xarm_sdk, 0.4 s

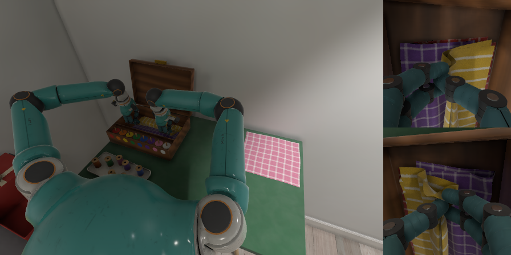R 552 66 839, 25 -3 -97, -96 14 -26, 0, tips 0 -7 144, 12 2 146, -12 4 146. L 582 252 843, 26 -4 -97, 95 -15 26, 0, tips 0 -6 141, 12 -6 143, -12 -3 145. Base. Camera -78 -223 1479, 71 19 -68, 24 -97 -3
right.set_servo_cartesian([551.6, 66.4, 839.0, -165.2, 0.2, -98.4])
right.set_gripper_position(0)
right.move_thumb(0.0, -7.1, 144.0)
right.move_index(11.5, 2.5, 146.2)
right.move_middle(-11.5, 3.6, 146.3)
left.set_servo_cartesian([582.1, 251.9, 842.6, 164.9, -0.2, 81.4])
left.set_gripper_position(0)
left.move_thumb(0.0, -6.2, 140.9)
left.move_index(11.5, -5.9, 143.2)
left.move_middle(-11.5, -3.0, 145.0)
base.move(0.0, 0.0, 0.0)

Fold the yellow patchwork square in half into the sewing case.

right.set_servo_cartesian([545.3, 67.0, 844.7, -165.5, 0.2, -98.7])
right.move_thumb(0.0, 16.5, 129.4)
right.move_index(11.5, -17.8, 134.9)
right.move_middle(-11.5, -16.6, 134.8)
left.set_servo_cartesian([576.2, 252.8, 847.7, 165.6, -0.2, 81.4])
left.move_thumb(0.0, -21.5, 129.8)
left.move_index(11.5, 4.8, 137.8)
left.move_middle(-11.5, 14.4, 135.3)
base.move(-0.1, 0.0, 0.0)
